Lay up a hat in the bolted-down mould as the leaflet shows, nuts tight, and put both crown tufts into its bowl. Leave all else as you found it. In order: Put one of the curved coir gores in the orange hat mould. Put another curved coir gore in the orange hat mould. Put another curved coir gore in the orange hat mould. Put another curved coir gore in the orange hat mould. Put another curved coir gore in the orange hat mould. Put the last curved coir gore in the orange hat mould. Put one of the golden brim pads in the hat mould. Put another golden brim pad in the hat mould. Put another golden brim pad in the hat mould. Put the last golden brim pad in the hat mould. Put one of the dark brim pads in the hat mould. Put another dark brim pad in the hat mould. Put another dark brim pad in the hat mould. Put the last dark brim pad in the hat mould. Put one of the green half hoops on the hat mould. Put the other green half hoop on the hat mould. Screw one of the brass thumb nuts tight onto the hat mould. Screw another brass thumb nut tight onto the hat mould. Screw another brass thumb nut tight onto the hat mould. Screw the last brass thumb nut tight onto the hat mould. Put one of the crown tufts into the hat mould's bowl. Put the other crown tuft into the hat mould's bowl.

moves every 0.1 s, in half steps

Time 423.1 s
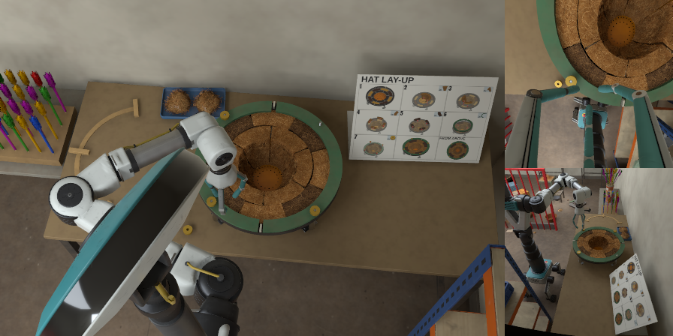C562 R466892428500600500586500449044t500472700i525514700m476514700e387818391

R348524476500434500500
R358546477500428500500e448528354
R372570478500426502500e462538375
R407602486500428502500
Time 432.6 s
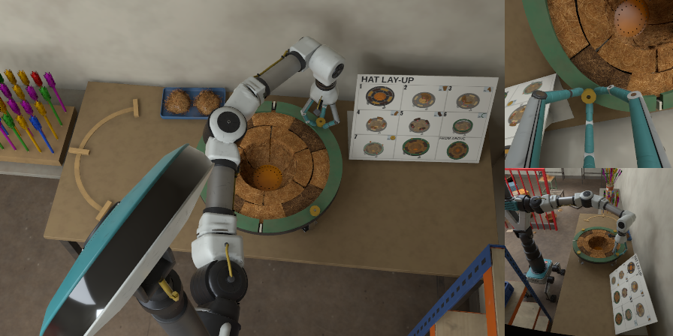C562 R541905502501600500442501581023t500482698i516508699m485510698e472824442

R502498494502648500500
R502498494502648500500e514508501
R500498494502650500500
R500498494500650500500
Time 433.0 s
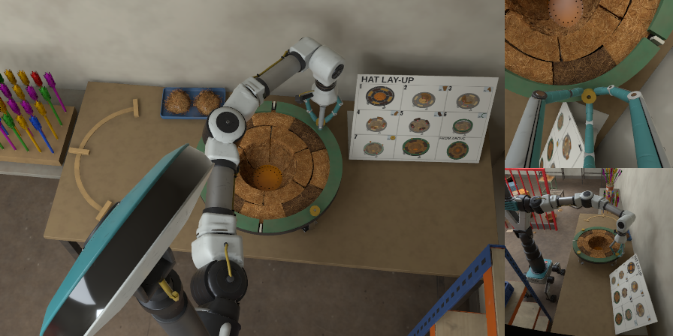C562 R541905502501600500525500597023t500482698i516509699m485510698e472824442

R500498496500648502500i488492496m509490496
R500498496500648502500
R500498494502648500500
R500498494502648500500
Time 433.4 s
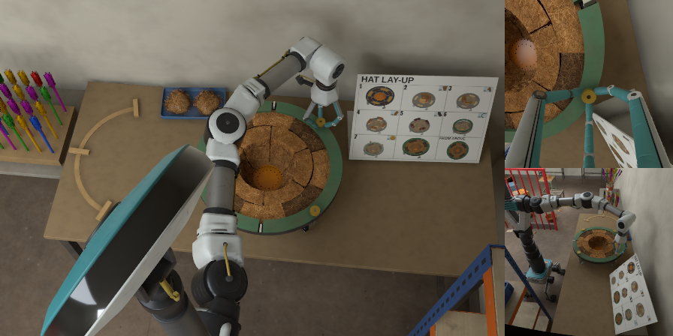C562 R541905501501600500590500543023t500482698i516509699m485510698e472826442

R500498496502648500500e516504501
R500498496500648500500
R500498496500650500500
R500498496500650500500
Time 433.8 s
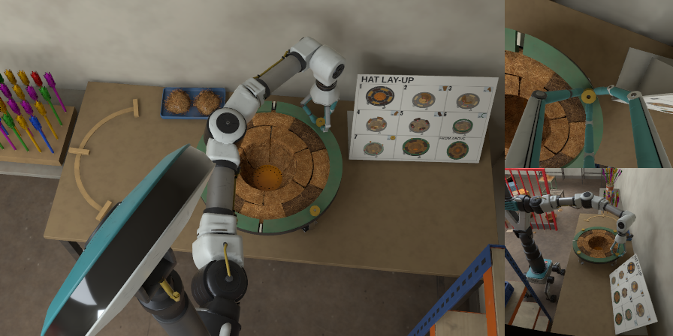C562 R541905501500600500591499458023t500482698i516509699m485509698e472826442

R500498496502650500500
R500498496502648500500
R500498496500648500500
R500498496500648500500t500510497i488494496m509490497
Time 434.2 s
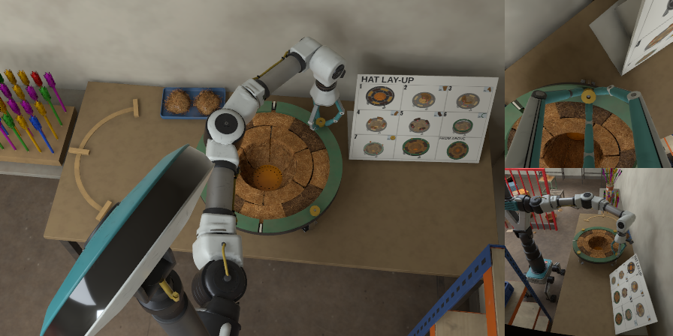C562 R541905501500600500526500404023t500481698i516509699m485509698e472827442

R500498496500648500500e514506499
R500498496500640498500
R500498498500600500500
R500498498500554500500
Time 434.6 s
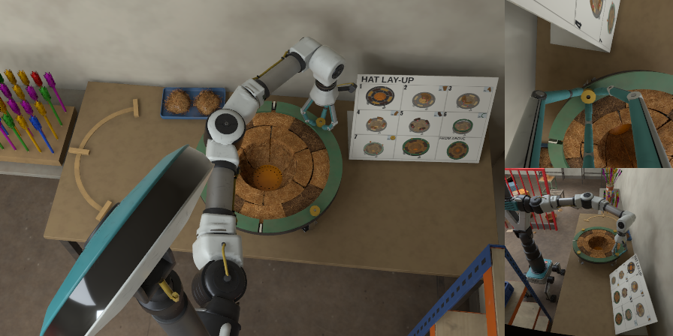C562 R541905501500600500456500410023t500481698i515509699m484508699e472827442

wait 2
Ri489493496m510492496
hold
Rt500505498i495496498m505496498
Rt500499500i499500500m500499500
Ri501500500m499500500
Rt500498500i501501500m498500500
Rt500498500i502501500m498501500
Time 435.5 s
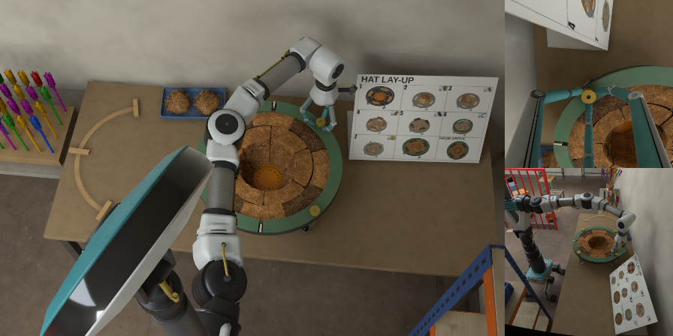C562 R541905501500600500452500412029t500479698i517511699m482510699e472827443

R502498496t500497500i502501500m497501500
Rt500499500i502501500
Rt500499500i503501500m497502500
R502498496500474500500t500499500i503501500
R500498496500428500500t500498501
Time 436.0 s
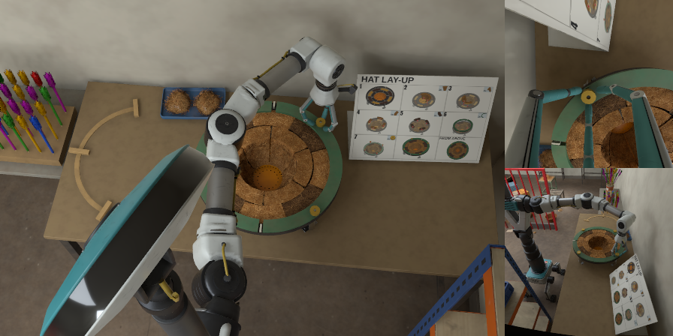C562 R541906501500600500459500409035t500476699i521512699m478512699e472827443

R500498496500384500500
R500496496500360500500m500501500
R500496496500354500500e512498499
R500496496500352500500
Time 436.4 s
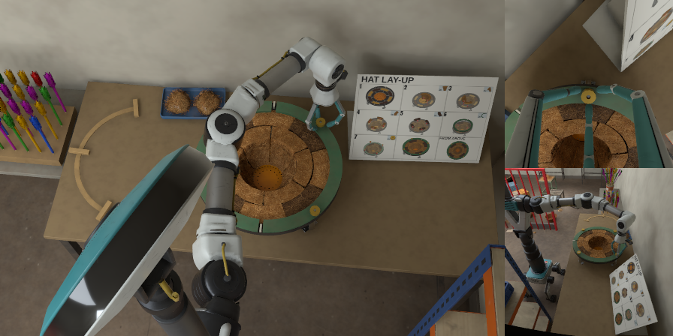C562 R541905501501600500536500407037t500475699i522512699m478513699e472827442

R500496496500350500500
R500498496500350500500
R502498498498350500500
R502498498498350500500
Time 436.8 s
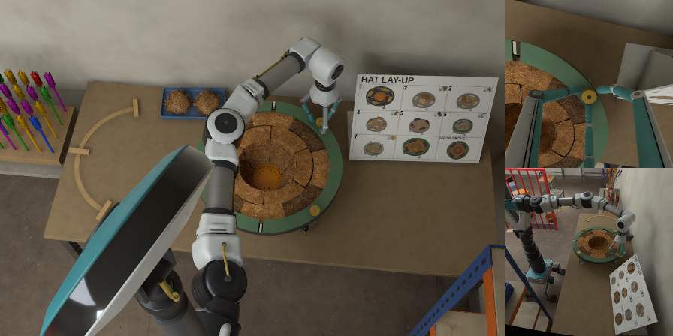C562 R541905501501600500595499469037t500475699i522512699m478513699e471826442

R502498496498350500500e522498500
R500496496500350502500
R500496496500350502500
R500496496500350500500
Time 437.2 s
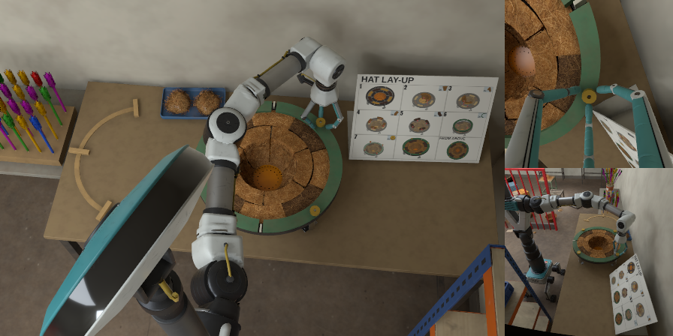C562 R541905501500600500584500554037t500475699i522512699m478513699e472825442

R500498496500352500500
R500498496498352500500
R500498496498350500500
R502498496498350500500
